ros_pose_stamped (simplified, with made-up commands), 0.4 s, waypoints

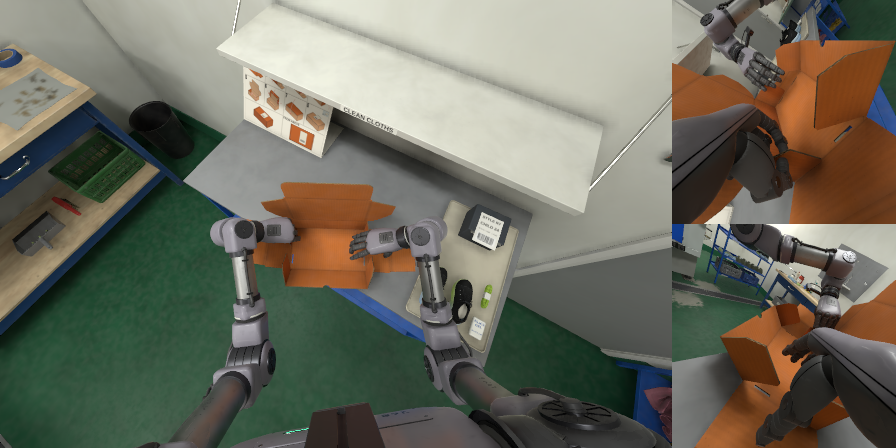R 373 -141 58, -2 20 -98, 12 97 20, 96, tips 15 -11 123, 26 106 124, 5 105 126, -16 106 121, -39 101 104. L 479 113 56, 33 -16 -93, 17 98 -11, 0, tips 14 -37 107, 21 -50 109, 5 -45 63, -12 -43 56, -28 -40 51. Base. Head -8 69. Camera 216 -8 788, 36 -5 -93, -14 -99 0
right_pose: {position: {x: 0.3725, y: -0.1415, z: 0.0577}, orientation: {x: -0.060, y: -0.993, z: -0.099, w: 0.016}}
right_gripper: {position: 0.0960}
right_thumb: {thumb_x: 0.0146, thumb_y: -0.0110, thumb_z: 0.1233}
right_index: {index_x: 0.0259, index_y: 0.1056, index_z: 0.1244}
right_middle: {middle_x: 0.0050, middle_y: 0.1055, middle_z: 0.1261}
right_ring: {ring_x: -0.0161, ring_y: 0.1063, ring_z: 0.1214}
right_little: {little_x: -0.0395, little_y: 0.1008, little_z: 0.1039}
left_pose: {position: {x: 0.4788, y: 0.1130, z: 0.0564}, orientation: {x: 0.072, y: 0.980, z: -0.071, w: 0.173}}
left_gripper: {position: 0.0000}
left_thumb: {thumb_x: 0.0142, thumb_y: -0.0372, thumb_z: 0.1072}
left_index: {index_x: 0.0211, index_y: -0.0497, index_z: 0.1088}
left_middle: {middle_x: 0.0050, middle_y: -0.0453, middle_z: 0.0626}
left_ring: {ring_x: -0.0118, ring_y: -0.0428, ring_z: 0.0560}
left_little: {little_x: -0.0278, little_y: -0.0403, little_z: 0.0512}
base: {forward: 0.0000, left: 0.0000, turn_left: 0.000}
head: {pan: -0.139, tilt: 1.200}

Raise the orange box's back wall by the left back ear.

right_pose: {position: {x: 0.3392, y: -0.1428, z: 0.0809}, orientation: {x: -0.045, y: -0.967, z: -0.247, w: 0.048}}
right_thumb: {thumb_x: 0.0147, thumb_y: -0.0114, thumb_z: 0.1232}
right_index: {index_x: 0.0256, index_y: 0.1056, index_z: 0.1246}
right_middle: {middle_x: 0.0050, middle_y: 0.1065, middle_z: 0.1255}
right_ring: {ring_x: -0.0162, ring_y: 0.1064, ring_z: 0.1214}
right_little: {little_x: -0.0397, little_y: 0.1017, little_z: 0.1035}
left_pose: {position: {x: 0.4777, y: 0.1124, z: 0.0518}, orientation: {x: 0.075, y: 0.980, z: -0.070, w: 0.170}}
left_thumb: {thumb_x: 0.0187, thumb_y: -0.0564, thumb_z: 0.0965}
left_index: {index_x: 0.0201, index_y: -0.0322, index_z: 0.0934}
left_middle: {middle_x: 0.0050, middle_y: -0.0453, middle_z: 0.0625}
left_ring: {ring_x: -0.0117, ring_y: -0.0429, ring_z: 0.0560}
left_little: {little_x: -0.0276, little_y: -0.0404, little_z: 0.0512}
base: {forward: -0.0001, left: 0.0000, turn_left: 0.000}
